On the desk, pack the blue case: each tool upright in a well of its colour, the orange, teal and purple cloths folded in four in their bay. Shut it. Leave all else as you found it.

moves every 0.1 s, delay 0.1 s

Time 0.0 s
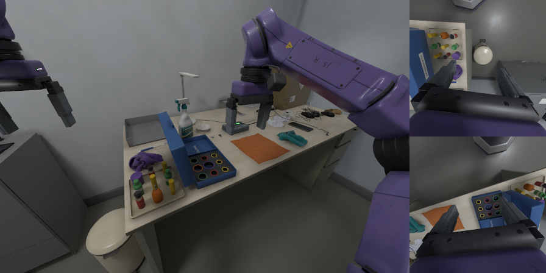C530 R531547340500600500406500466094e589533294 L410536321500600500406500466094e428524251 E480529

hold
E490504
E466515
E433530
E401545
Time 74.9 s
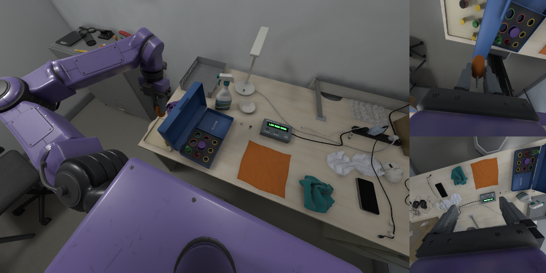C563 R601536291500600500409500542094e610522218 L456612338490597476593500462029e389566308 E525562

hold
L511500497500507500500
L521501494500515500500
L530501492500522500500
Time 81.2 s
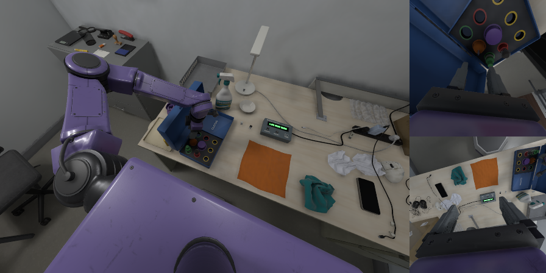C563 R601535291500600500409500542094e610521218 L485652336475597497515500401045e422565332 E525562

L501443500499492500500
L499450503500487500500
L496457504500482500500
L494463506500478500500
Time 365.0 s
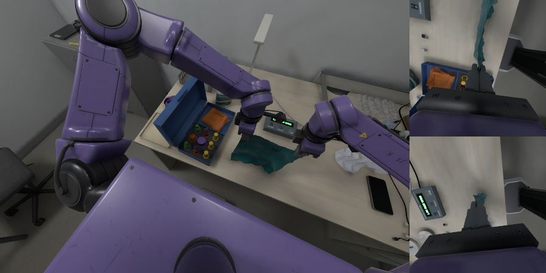C563 R588623295517598492460499408002e629576232 L543626314513599494460500408006e461535325 E525562

R513520530 L513520530
R513520531 L513520530
R513520530 L512520531
R512520530 L512521531
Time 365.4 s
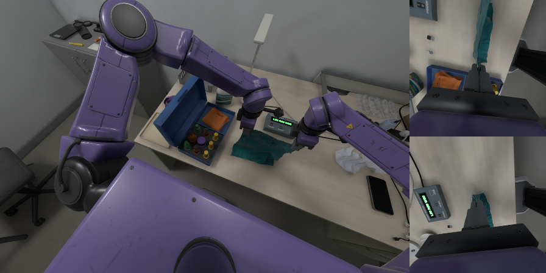C563 R593629305517598492460499408002e627578238 L547633324513599494460500408006e465540327 E525562

R512521530 L512521530
R513521530 L513521530
R513521530 L513521529
R512521529 L513521529
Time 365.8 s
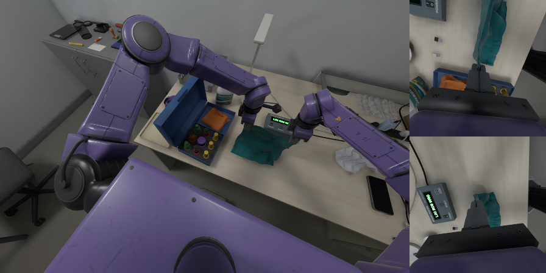C563 R597636314517598492460499408002e624581244 L551640334513599494460500408006e470548329 E525562

R511520527 L511519527
R510517524 L510517525
R508512518 L507512518
R505508511 L505508511
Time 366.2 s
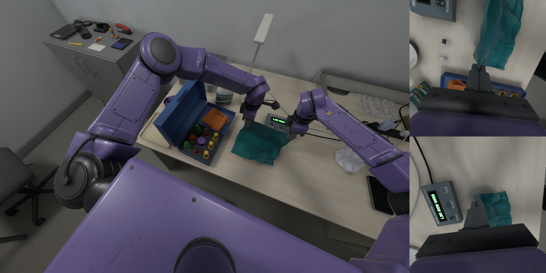C563 R601643323517598492460499408002e620584249 L555646343513599494460500408006e474555329 E525562

hold
R500501502 L501501502
hold
hold
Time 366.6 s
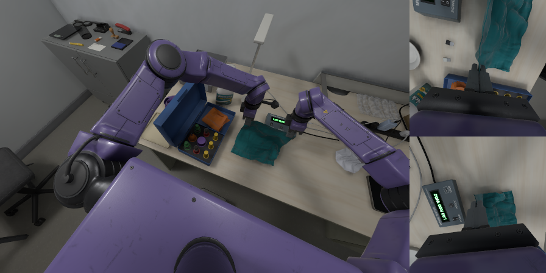C563 R602645326518598492460500408002e619585251 L557648346513599494460500408006e476558329 E525562

hold
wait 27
R500500499501500500500 L499500499
R499501498502499499500 L498501498502499500500
R496504495505499498500 L495504496505499498500
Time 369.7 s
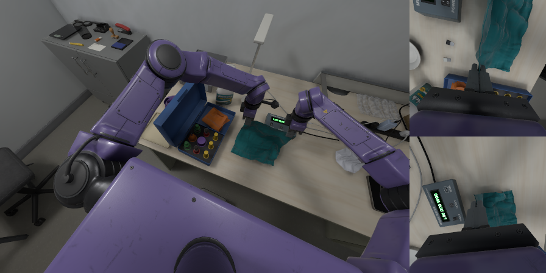C563 R602645326518598492460500408002e619585251 L557648346513599494460500408006e476558329 E525562

R492507493508499497500e507511484 L492507492509499497500
R489509489512498495500 L489509489512499495500
R487511487514498494500 L487511485514498494500e495476495
R487513485515498494500 L487512484515498494500e501474491
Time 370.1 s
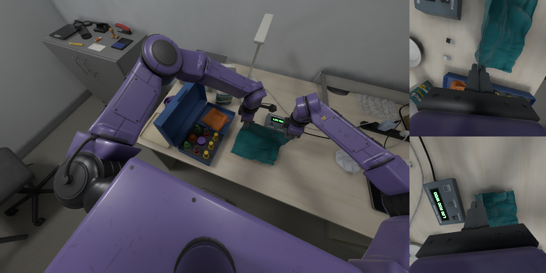C563 R600647324521598500461508408002e621587247 L554651344516599503461509408006e474555329 E525562

R487514484516499494500 L487513483516498493500e507473487
R489516483516499494500 L489515483516499494500e516476483
R491517482516499494500 L490516482515500494500e522480481
R492518482516500494500 L491517482515500494500
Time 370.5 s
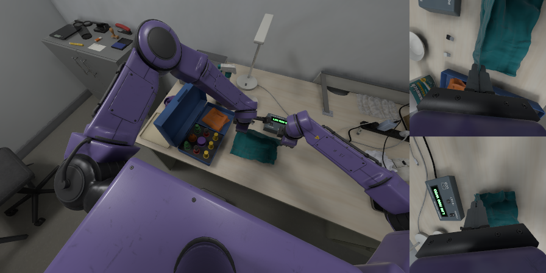C563 R596651320528594518464527411002e624592239 L550655339523595521464528411006e475546326 E525562

R492519481516500494500 L492518482515500494500
R492519481516500494500 L493518482515500493500
R492519481516500494500 L494518482516500493500
R492520481515500494500 L494518482515500493500
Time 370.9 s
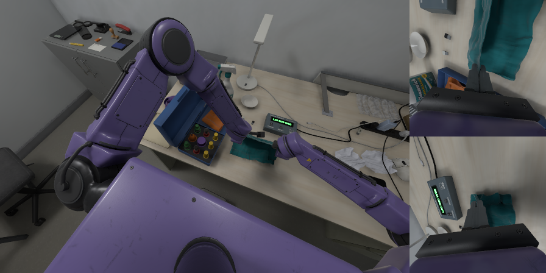C563 R593658314534588534467545417002e625596230 L547661333528589536466545417006e483544321 E525562

R492521481514500494500 L494518482514500493500
R492523481514500495500 L495518482514500493500
R492523481513500495500 L495518482513500494500e523524491
R492521482512500495500 L495517483512500495500e519528494
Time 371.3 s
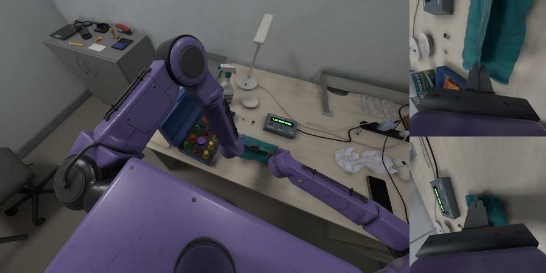C563 R591664308540578548470560426002e626599224 L545667328535579550470560426006e490550319 E525562

R493518484511499496500 L495514485511500495500e513528498
R495513489508499497500 L496510489e507524501
R497508493505500498500 L497507493505500498500e502517503
hold
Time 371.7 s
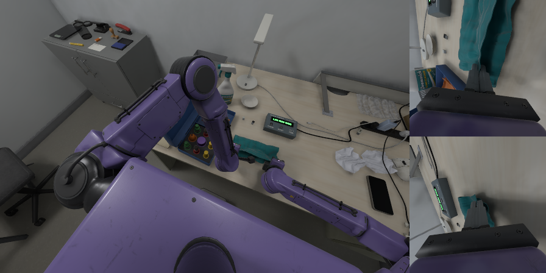C563 R589671302543570557474570434002e624603220 L544672323539570559474570434006e495558317 E525562

R499502499
hold
hold
hold
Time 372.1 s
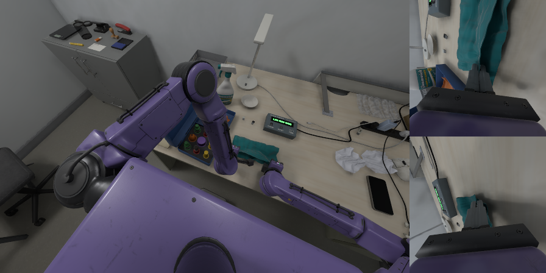C563 R588672301544568558474572435002e624604219 L543673322539569561474572435006e495561318 E525562

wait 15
R500500499 L499500499e498502502
R499500497 L498500497e496504504
R497500494 L497500494e495506506
R495500492 L495500492e496506505
R495500493 L495500493e496505504
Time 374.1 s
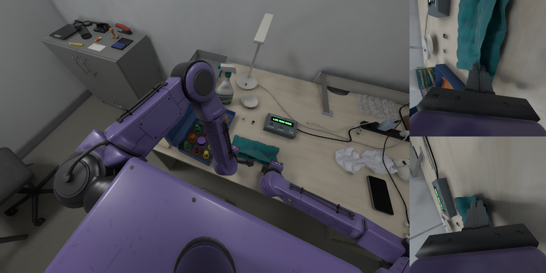C563 R588672301544568558474572435002e624604219 L543673321539569561474572435005e494562319 E525562

R496501494 L496501495e499503501
hold
hold
hold
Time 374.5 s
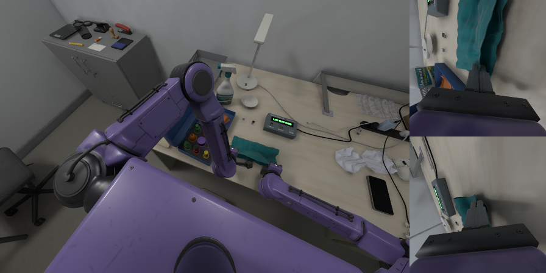C563 R587672299544568558474572435002e624604219 L542673319539569561474572435005e493563320 E525562

R499500500
hold
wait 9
R500499501500500500510 L500499501500500500510
R501498502500500500514 L501497502500500500514
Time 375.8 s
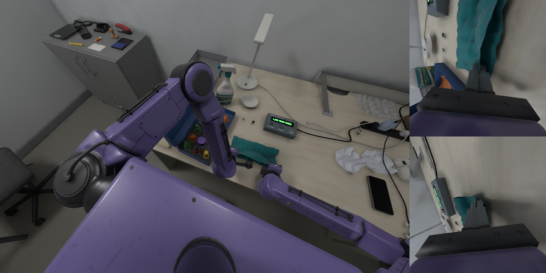C563 R586672299544568558474572435002e624604219 L542673319539569561474572435005e493563320 E525562

R501497503 L501496503
R501497503 L501497503
L501497502
hold
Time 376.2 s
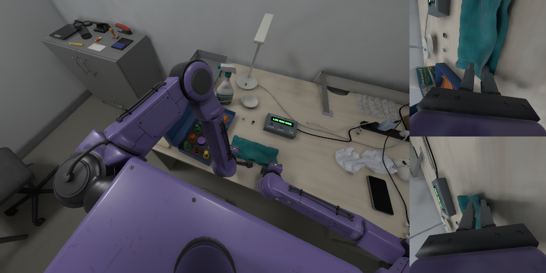C563 R587671299544568558474572435016e624604219 L542672320539569561474572435019e493562320 E525562

R500499500
hold
hold
R501500499 L499500499
R501499496 L497499497500499501500
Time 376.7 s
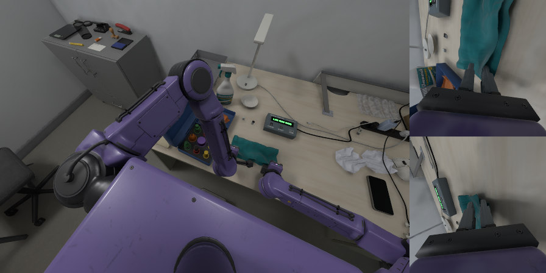C563 R587671300544568558474572435016e624604219 L542671320539569561474572435019e493562320 E525562

R503499491 L491498493500498502500
R504498485 L486497489500497504500
R505496481 L482495486499496505500
R505493480 L482491485499495506500
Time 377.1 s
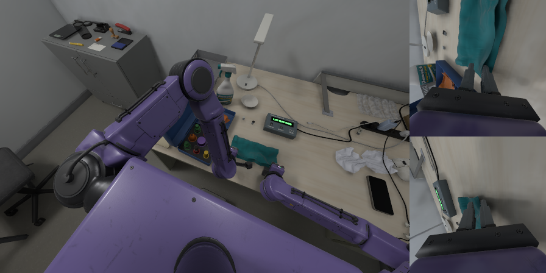C563 R588670297544568558474572435016e625603217 L539671318536570562474571435019e493561319 E525562

R505485484 L485481488498495506500
R505477489 L489472492497496506500
R505471494499498500500 L492466495495497505500
R503469498497496499500 L494464498494498505500
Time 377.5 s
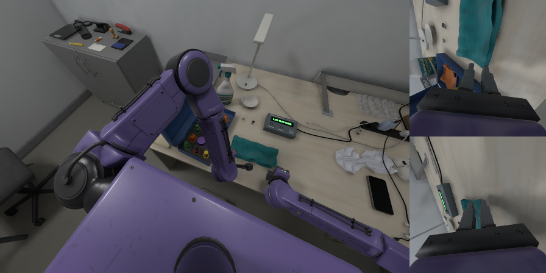C563 R589665292544568558474572435016e627599211 L534664314528574561473568432019e492556319 E525562

R502474502494492499500 L495469500493499503500
R500480504490488498500 L495475503493500502500
R500486506487485498500 L495481505492501501500
R499488508485483498500 L495483506491501501500
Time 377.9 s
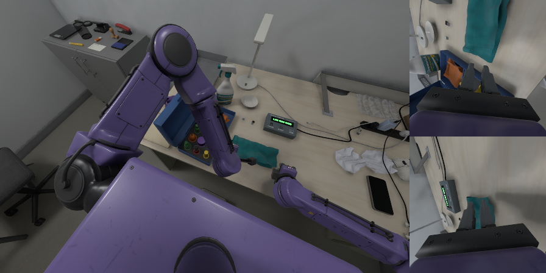C563 R590657292539572557482567428016e629593208 L533655314525579556471561426019e483547322 E525562

R500489508485482498500 L495485506491501501500
R500489508485482498500 L495485506491501501500
R500490507484481498500 L495485506491502501500
R500490507484481498500 L495484506491502500500
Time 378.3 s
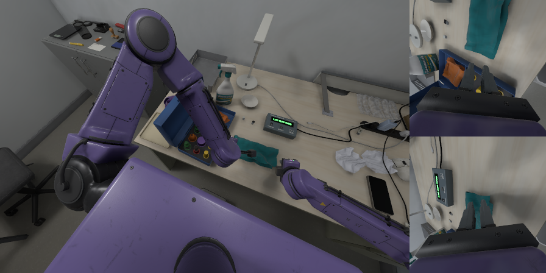C563 R590654294530581551499553416016e630588208 L531650316524585547469553421019e473543326 E525562

R500490507484481498500 L495485506491502500500
R499489507484482498500e501495511 L495485506491502500500
R499489507484482498500 L495485506491502500500
R500489507485482498500 L494484506490502500500
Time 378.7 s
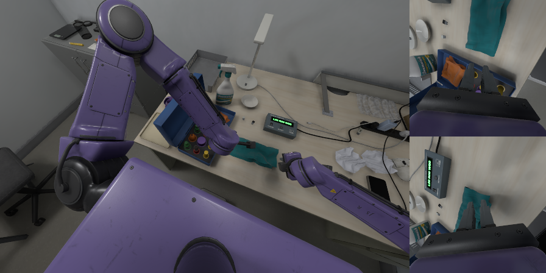C563 R590650297523589541518537409016e630586211 L529645318525589538467545417019e462541328 E525562

R499490507485481498500 L494484506490502500500
R497490508486480498500 L492483507490501500500
R494492512487480499500 L488483508490501500500
R490494515488479500500 L484482510489501499500
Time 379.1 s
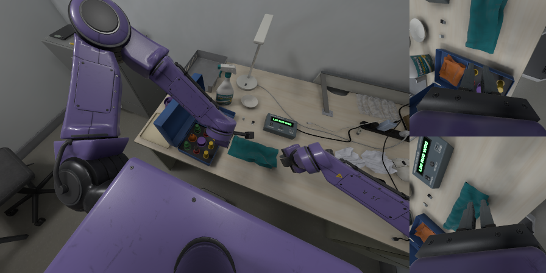C563 R590647299517594530539521410016e631584216 L527640320525593527466535413019e451539329 E525562

R487496518489478501500 L481482511489501498500
R486497519490478501500 L480481512489501498500
R485497520491478501500 L479481512489501498500
R485497519491478502500 L479481512488501498500
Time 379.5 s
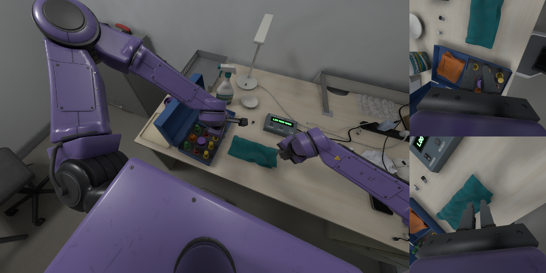C563 R586646305510597521559511420016e630583225 L521634324527595515465525410019e436539328 E525562

R485497519491477502500 L479480512488501498500
R485497519491477502500 L478480512488501498500
R485497520491477502500 L478480512489501498500
R486497519491478502500 L478480511489501498500
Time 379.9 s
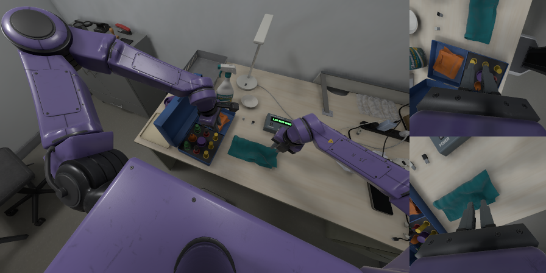C563 R581645311504599512578505437016e627582235 L514627328530595503465514407019e422542325 E525562

R487497518491479501500 L480481511489502499500
R488497517492480501500 L481482510490502499500
R490498513494485501500 L486486508492501499500
R494499509496490501500 L490491505495500499500
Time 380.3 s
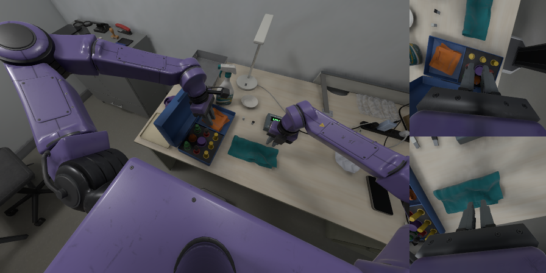C563 R577644317501600503590500457016e623580245 L508621331531594491463503407019e412546322 E525562

L495495503497500500500
hold
R500500500500499500500
hold
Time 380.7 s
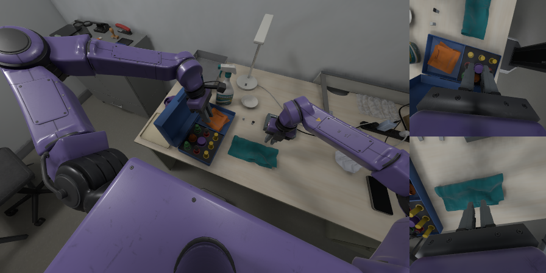C563 R576644319500600500593500463016e621579249 L506619332532594487463500407019e409547321 E525562

hold
hold
R499503501
R499509503
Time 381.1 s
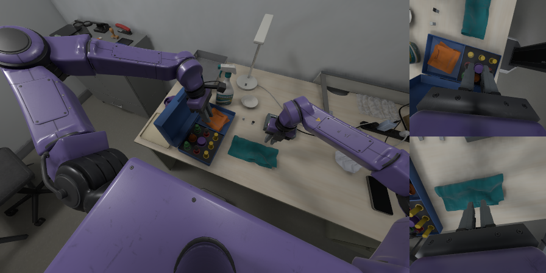C563 R576644319500600500593500463016e621579249 L506619332532594487463500407019e409547321 E525562

R498522508e494514507
R497534513e490520511
R496543517e486523515
R496547518e484525515
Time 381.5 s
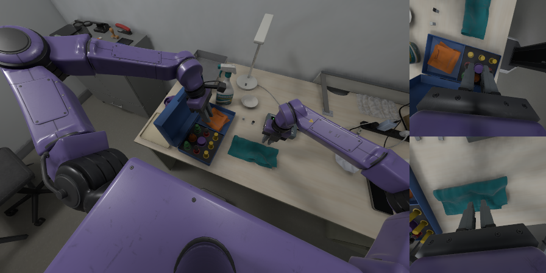C563 R575651322500600500593500463016e620582251 L506619332532594487463500407019e409547321 E525562

R496546516
R497542513
R498534508
R499528504
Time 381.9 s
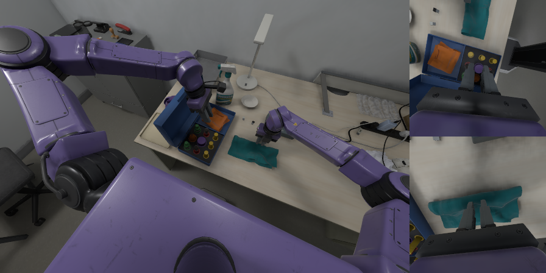C563 R574666326500600500593500463016e614590256 L506619332532594487463500407019e409547321 E525562

R500523502
R500521500
R500516500
R500511500
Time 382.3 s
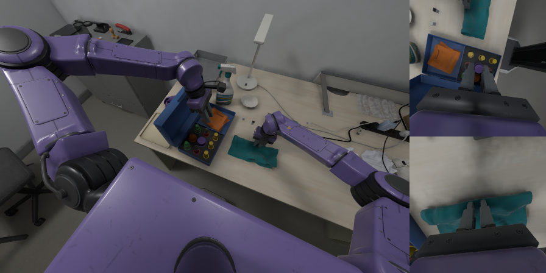C563 R574674327500600500593500463016e612594257 L506619332532594487463500407019e409547321 E525562

hold
hold
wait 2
R499498500
R499495500
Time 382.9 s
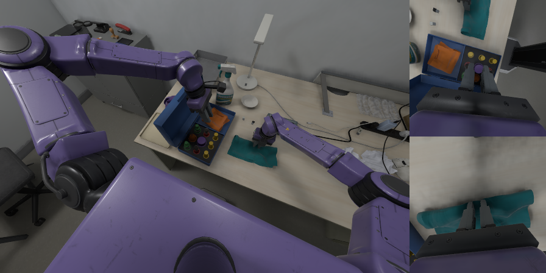C563 R574676327500600500593500463016e611595257 L506619332532594487463500407019e409547321 E525562

R498487500
R495479499500500500504
R488476499
R480477499499501499509
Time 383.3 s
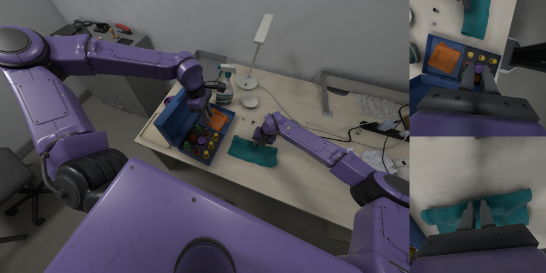C563 R573673327500600500593500463020e612594257 L506619332532594487463500407019e409547321 E525562

R468483499
R458490500499501498509
R451495499499501498500
R449497500499502498508
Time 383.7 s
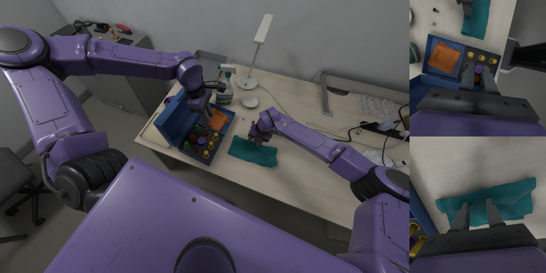C563 R564667327501600500593499462038e610591261 L506619332532594487463500407019e409547321 E525562

R451497499499502498500
R456497499
R467498499499501499500
R479499500
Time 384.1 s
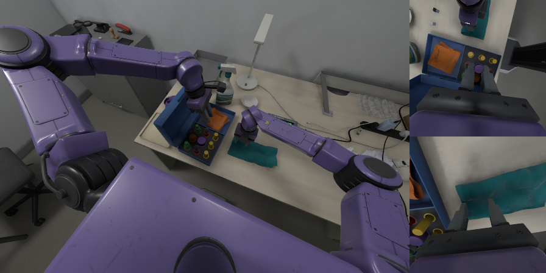C563 R548665327504600498592496460046e602592268 L506619332532594487463500407019e409547321 E525562

hold
hold
hold
hold
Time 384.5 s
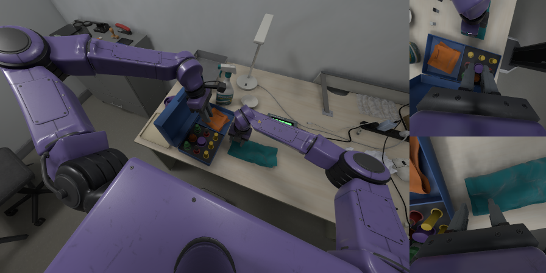C563 R543665327504600498592495460046e598592270 L506619332532594487463500407019e409547321 E525562

R500501499
R500503499
R500509500
R499514500
R499518500
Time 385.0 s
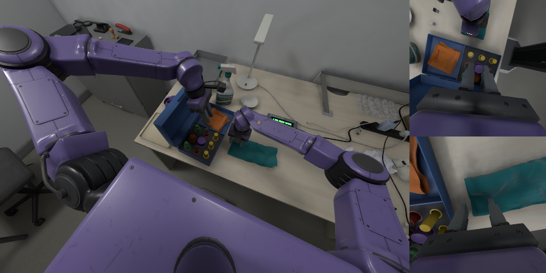C563 R543667327504600498592495460046e598592270 L506619332532594487463500407019e409547321 E525562

R499520500
R500521500501500500500e496515497
R499519500
R500514500
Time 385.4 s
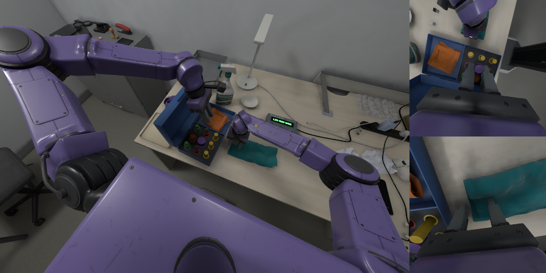C563 R543673327504600498592495460046e596596270 L506619332532594487463500407019e409547321 E525562

R500509500
hold
hold
hold
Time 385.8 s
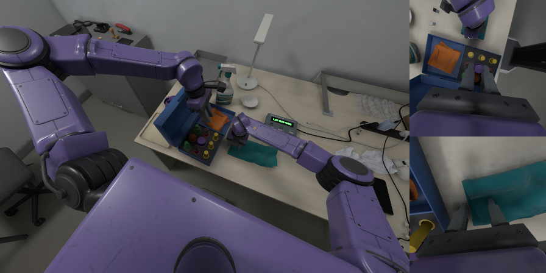C563 R543676327504600498592496460046e596598269 L506619332532594487463500407019e409547321 E525562

hold
R501501499500500500494
R502501499500500500488
R504501498499500499500
R504500498499500499494
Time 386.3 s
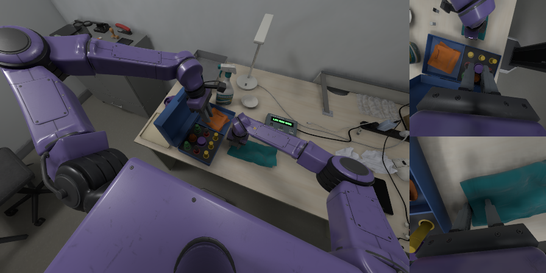C563 R543676327504600498592496460034e596598269 L506619332532594487463500407019e409547321 E525562

R505500498
R504501498499500499495
R504500498499500498500
R504501498499500498494
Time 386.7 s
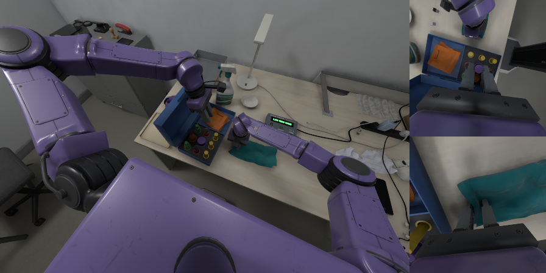C563 R544676326505600497592494460023e596598269 L506619332532594487463500407019e409547321 E525562

R505500498499500497500
R505500498499500497494
R505500498499500496500
R504500498498500495496
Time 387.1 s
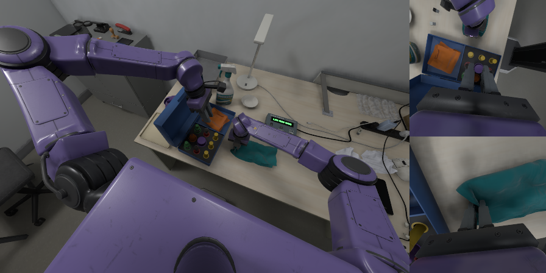C563 R546676326508600496591491460011e596597269 L506619332532594487463500407019e409547321 E525562

R504500498497500493500
R504500499496500492500
R503500499497500493500
hold
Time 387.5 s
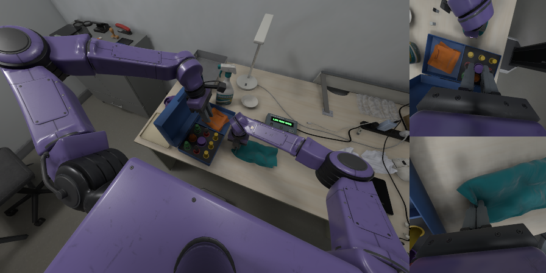C563 R547676325516599493590483461006e594596271 L506619332532594487463500407019e409547321 E525562

R502501500
R502501500500500499495
hold
hold
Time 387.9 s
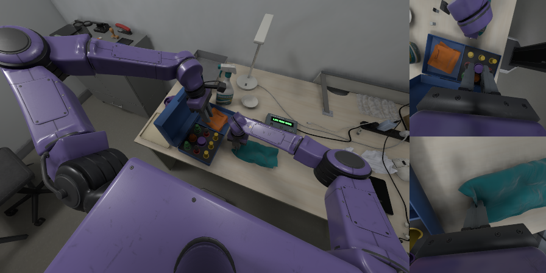C563 R547676325518598492590480461003e592595273 L506619332532594487463500407019e409547321 E525562

hold
R501500500
R501498499500500501500
R503492499501500502500
R505486498501499503500
R508480497502499504500
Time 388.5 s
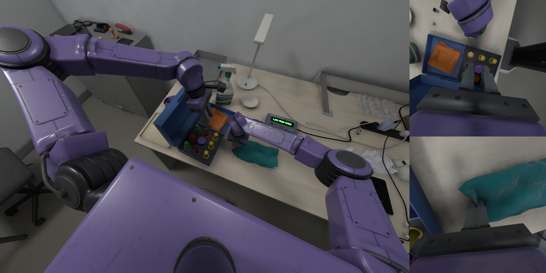C563 R548675325518598492590481461003e593594272 L506619332532594487463500407019e409547320 E525562

R510476496502499505500
R513475495502499506500
R515476494502499507500
R517477493503500507500
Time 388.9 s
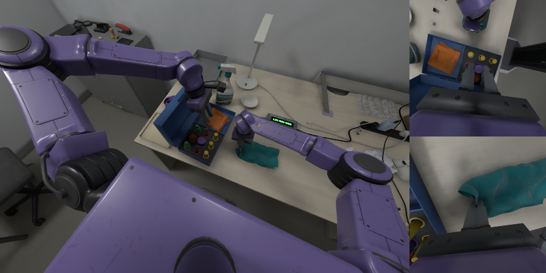C563 R550668324513599495591486462003e600591269 L506619332532594487463500407019e409547321 E525562

R518478493503500508500
R519479491503500508500
R520481491503500509500
R521484491503500509500
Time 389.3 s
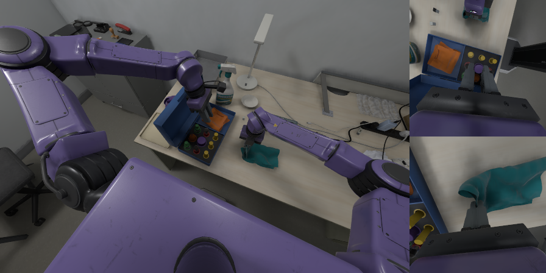C563 R556661321504600499592495461003e609588262 L506619332532594487463500407019e409547321 E525562

R522488491504500510500
R522491491504500510500
R520493492504500509500
R514495494503500507500
